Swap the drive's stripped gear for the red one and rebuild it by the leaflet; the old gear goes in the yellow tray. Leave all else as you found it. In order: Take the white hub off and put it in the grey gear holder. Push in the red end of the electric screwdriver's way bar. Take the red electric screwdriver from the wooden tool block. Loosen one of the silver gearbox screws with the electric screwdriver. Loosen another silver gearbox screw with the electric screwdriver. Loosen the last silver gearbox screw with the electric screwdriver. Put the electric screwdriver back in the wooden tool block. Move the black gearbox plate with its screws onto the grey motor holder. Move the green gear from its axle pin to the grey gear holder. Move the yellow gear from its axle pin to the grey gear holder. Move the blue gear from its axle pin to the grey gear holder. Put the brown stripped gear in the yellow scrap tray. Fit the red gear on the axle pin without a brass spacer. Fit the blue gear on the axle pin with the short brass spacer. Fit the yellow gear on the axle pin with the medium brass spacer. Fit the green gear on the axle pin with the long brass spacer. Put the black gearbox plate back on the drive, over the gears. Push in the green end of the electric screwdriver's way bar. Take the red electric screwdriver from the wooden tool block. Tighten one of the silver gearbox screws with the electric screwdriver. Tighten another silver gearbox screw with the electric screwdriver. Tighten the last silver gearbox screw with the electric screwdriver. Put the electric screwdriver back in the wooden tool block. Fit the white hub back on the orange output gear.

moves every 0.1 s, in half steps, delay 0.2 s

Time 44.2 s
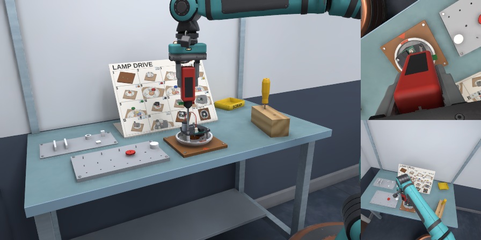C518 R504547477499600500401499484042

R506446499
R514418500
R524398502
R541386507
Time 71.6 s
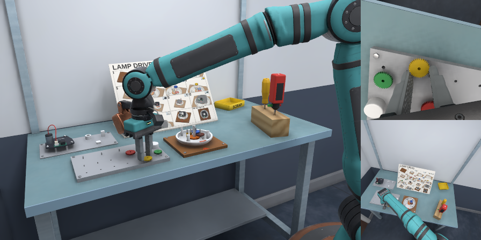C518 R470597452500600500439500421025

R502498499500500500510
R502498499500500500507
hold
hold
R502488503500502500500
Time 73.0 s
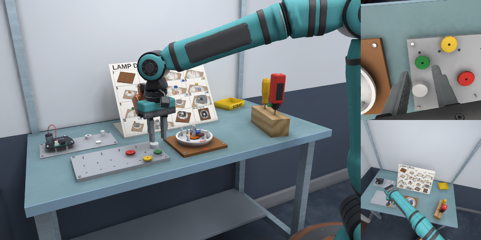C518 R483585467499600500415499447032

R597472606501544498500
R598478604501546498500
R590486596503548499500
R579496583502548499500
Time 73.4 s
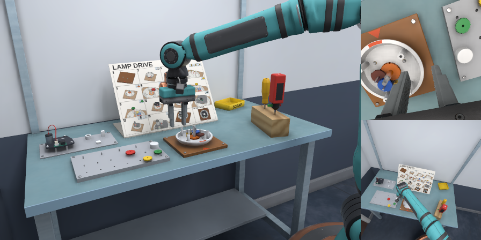C518 R499580485500600499404499471032

R562508563502544500500
R540520543500538500500
R522522524500528498500
R510516508
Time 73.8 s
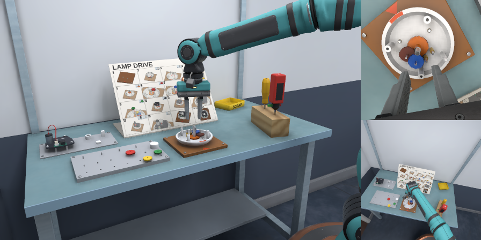C518 R510580497499600499400499497032

hold
hold
hold
R500506498
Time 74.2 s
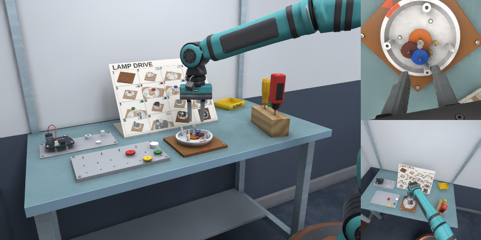C518 R511583498500600500400500504032

R498516494
R498534494
R500544496
R502544498
R502536500
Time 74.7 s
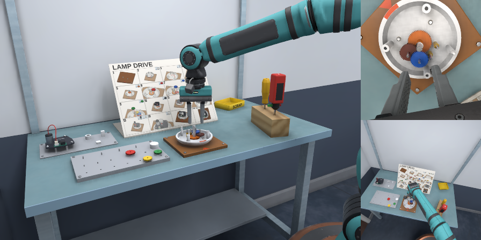C518 R511586497500600500400500504032

R502520498
hold
R502500498
hold
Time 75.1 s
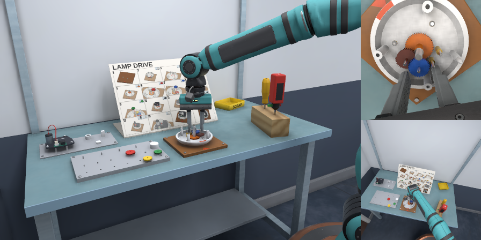C518 R511592497500600500400500504032

hold
R502498500500500502468
hold
hold
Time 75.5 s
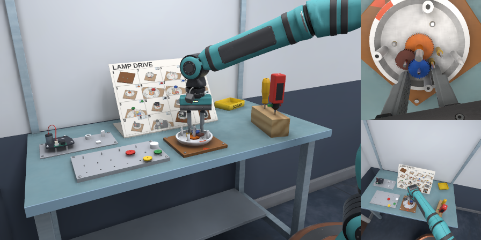C518 R511592497500600500400500504027

hold
R502482498
R502454498
R500430496502496500500
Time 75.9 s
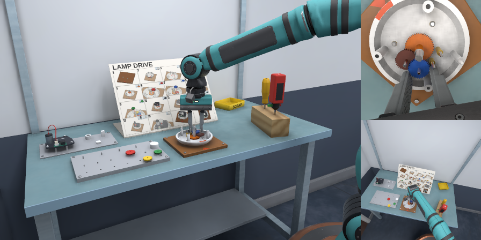C518 R511591497500600500400500504026

R496426494502492500500
R479438479500482498500
R455458457500472498500
R430476432500466500500
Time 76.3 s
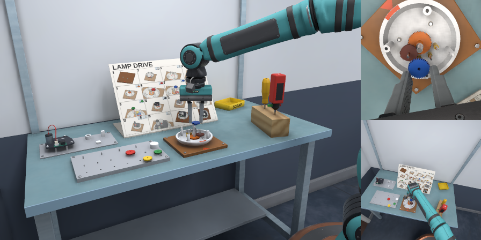C518 R510581496500600500400500499026

R412492413500466500500
R403502404498468502500
R398510399498470502500
R396518399498470502500
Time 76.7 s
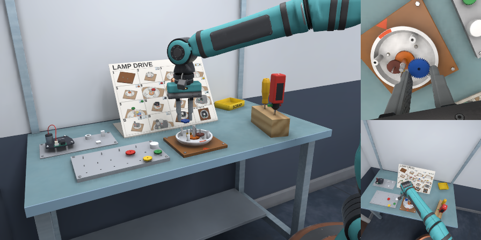C518 R497579484501600501402501480026

R396522398500472502500
R396526399499472502500
R397528399499472502500
R401534402497468501500
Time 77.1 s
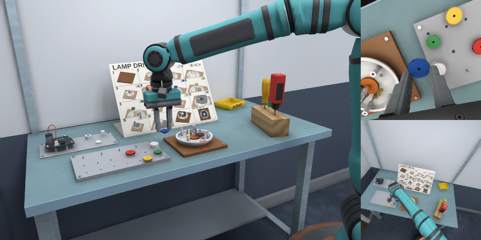C518 R479582467500600501407500464026

R402540405497466501500
R417544419499464502500
R439546441499468502500
R466542464499474502500
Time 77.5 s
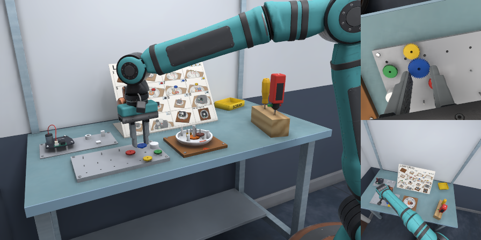C518 R463589451500600500415501447026

R484540484
R496530495
hold
R502506501
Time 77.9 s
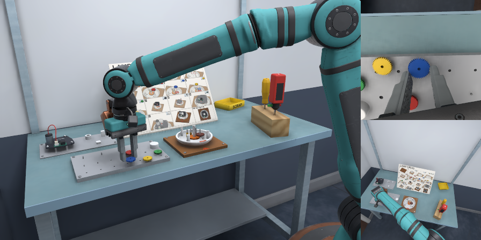C518 R458596447500600500422500438026

hold
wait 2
R502498501500500500510
R502498501500500500509
R502496501
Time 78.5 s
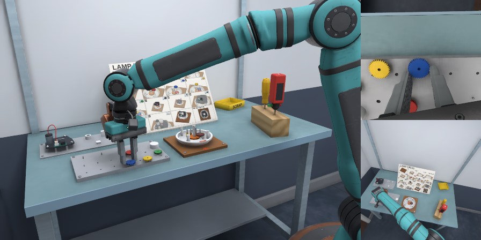C518 R458597447500600500422500437030

R504482501500498500500
R509466505500494500500
R526454518500484500500
R546450535500472500500
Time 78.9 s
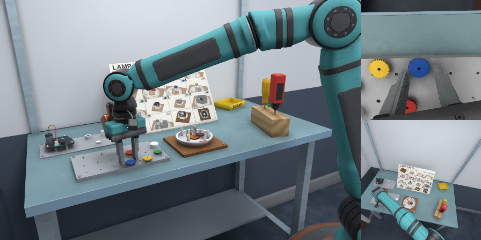C518 R458596447500600500422500437035

R569452554502466501500
R587456568501466501500
R600462576500470500500
R602468578500472500500
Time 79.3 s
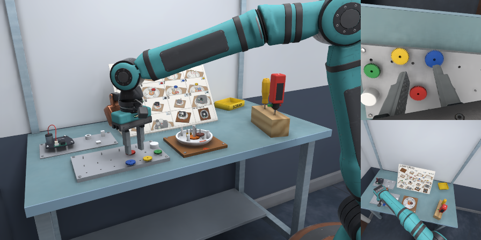C518 R466588453500600500433500426035

R603472579500474500500
R605474579500474500500
R604476579502474499500
R606480580502474499500
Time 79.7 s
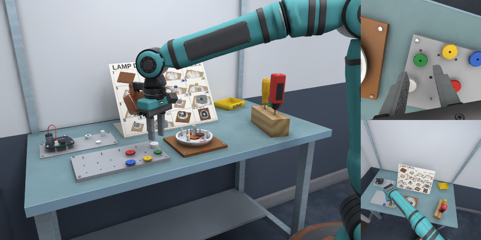C518 R483583466499600500446499416035

R605482580502474499500
R604486579502472499500
R599494575502468499500
R590502568502466499500
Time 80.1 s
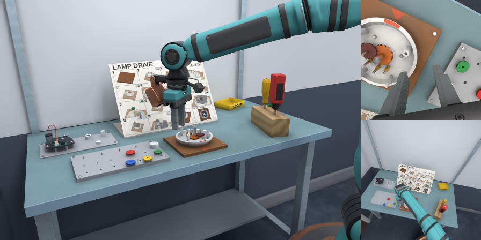C518 R500580480499600500459499409035

R567512550500468500500
R541518531500474500500
R520516513
hold
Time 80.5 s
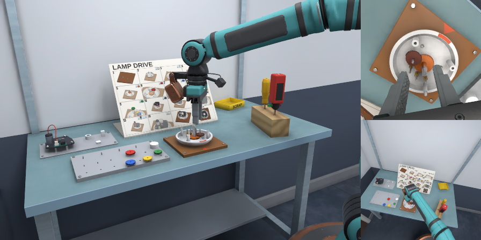C518 R514581490499600499477499403035

R504502501502498498500
hold
hold
hold
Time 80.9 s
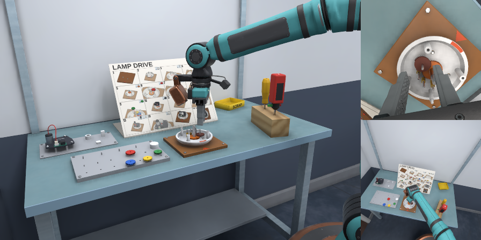C518 R516583491500600500482500402035

R501506496
R499518494
R499538494
R499552496
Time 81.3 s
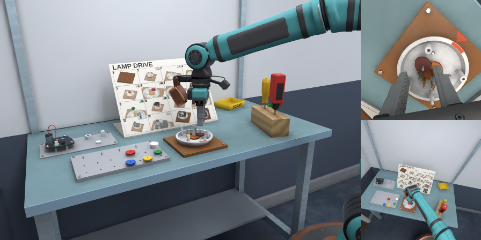C518 R515584491500600500482500402035

R502552498
R502540500
R502524500
hold
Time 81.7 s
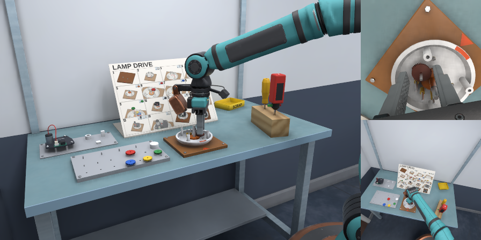C518 R515592491500600500482500402035

hold
hold
hold
R502498500500500502465
hold
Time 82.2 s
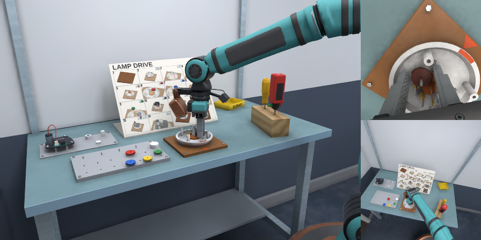C518 R515594491500600500482500402035

hold
R502498498500500500500
R502482498
R502452498
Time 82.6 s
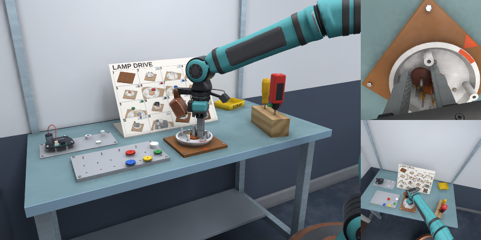C518 R515594491500600500482500402028

R502428502
R507420503
R523426514
R549432534
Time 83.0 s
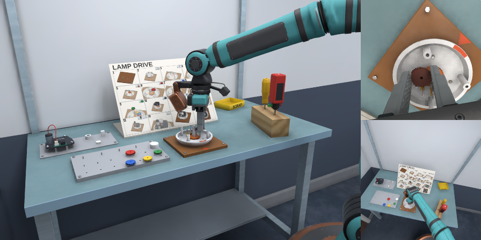C518 R516585491500600500482500402028

R576440557
R595446574
R604454586
R605460594
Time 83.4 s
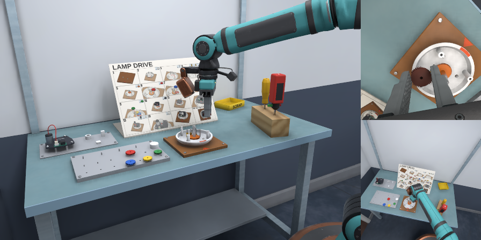C518 R526575499499600500482499402028

R601466603
R596470608
R591474615
R586476620
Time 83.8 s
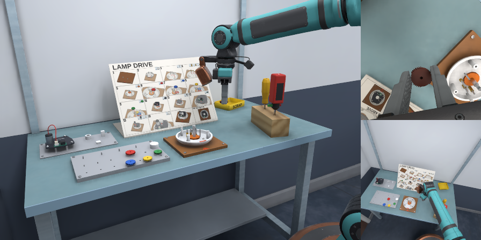C518 R542569515499600499482499402028

R576478626
R569480629
R560484633
R552488639
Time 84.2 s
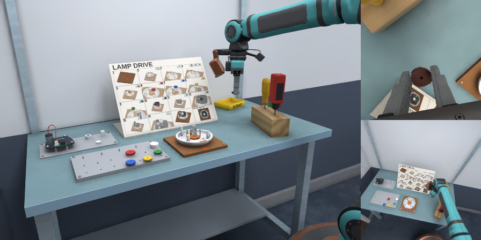C518 R555565536499600499482499402028

R543492641
R533496644
R523500646
R513504646
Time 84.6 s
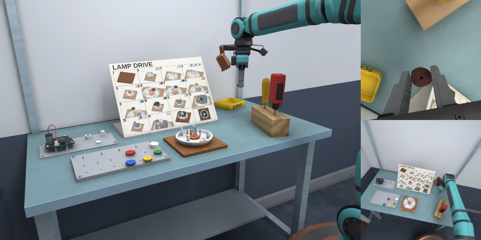C518 R563563562499600499482499402028

R505510646
R499518645
R491530638
R487544628
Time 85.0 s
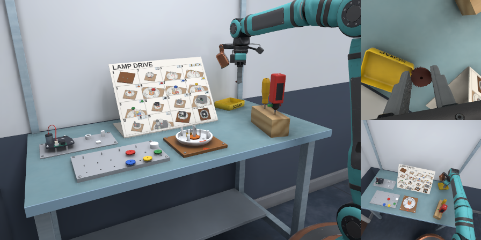C518 R564565584500600499482499402028

R485554607
R488560578
R493550548
hold
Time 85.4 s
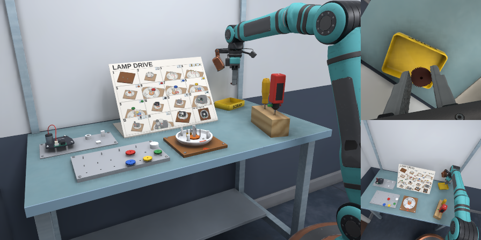C518 R562574603500600499482499402028

R499510506
hold
hold
hold
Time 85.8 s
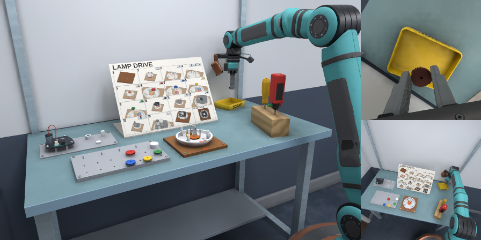C518 R561578606500600500482500402028

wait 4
R500494498
hold
hold
hold
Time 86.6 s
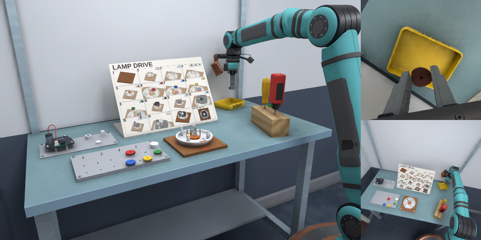C518 R561578606500600500482500402028

R497520496
R493542495
R489572494
R489586496
R493584495
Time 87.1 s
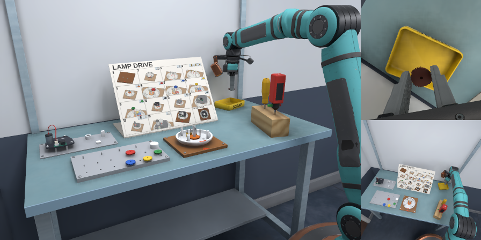C518 R560582606500600500482500402028

R497570496
R499548496
R502532498
R502516498
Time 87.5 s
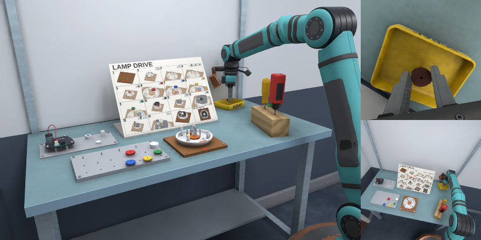C518 R559596606500600500482500402028

hold
hold
hold
R502498498500500500510
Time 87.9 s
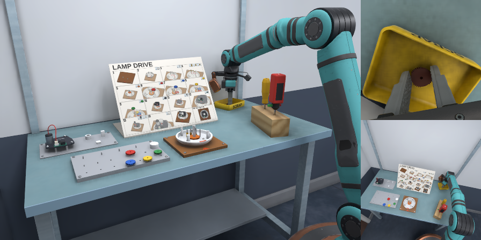C518 R559599606500600500482500402028

R502498498500500500507
hold
hold
R500492498
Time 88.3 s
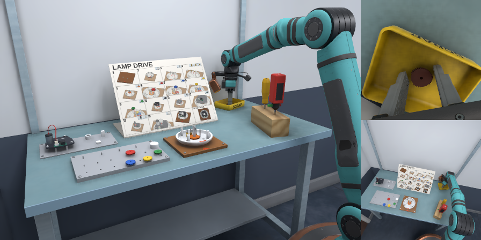C518 R559599606500600500482500402035

R500470498
R502444498
R501420494
R501406486
R500388476
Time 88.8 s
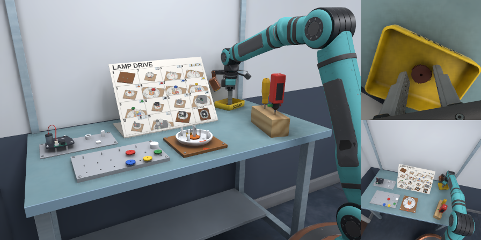C518 R559592605500600500482500402035

R500372467
R498364456
R496366444
R492376424
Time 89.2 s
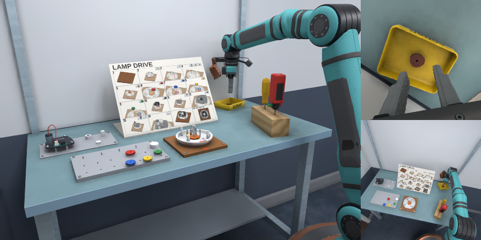C518 R559576602500600500482500402035

R491388408
R488406390
R484420379
R476440370
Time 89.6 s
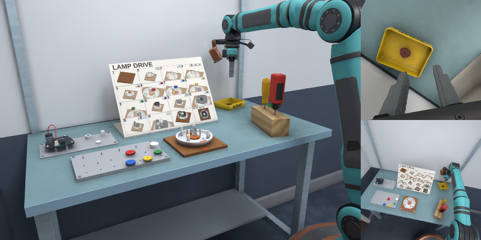C518 R557556590500600500482500402035

R471454365
R466468362
R461480359
R456492360
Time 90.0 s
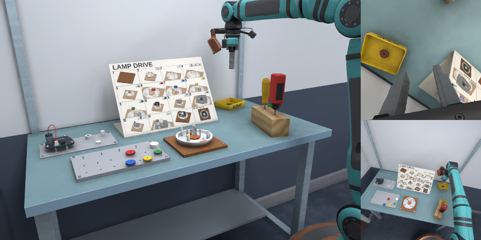C518 R553546568500600500482500402035

R450500363
R444508366
R441516369
R435522370
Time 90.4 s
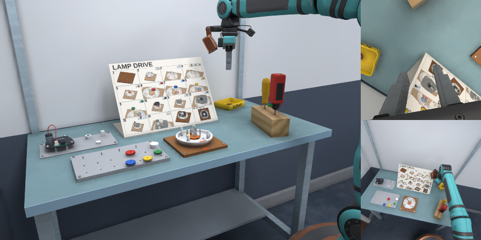C518 R545545546500600500482501402035

R431528372
R424532378
R421536382
R416540387
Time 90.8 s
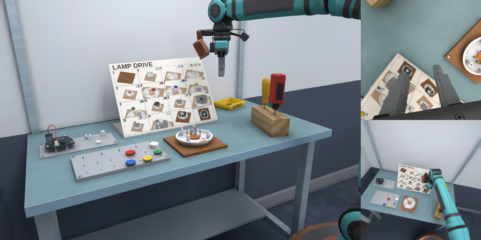C518 R534549524500600501482501402035

R413542392
R409546395
R404548400
R401550405
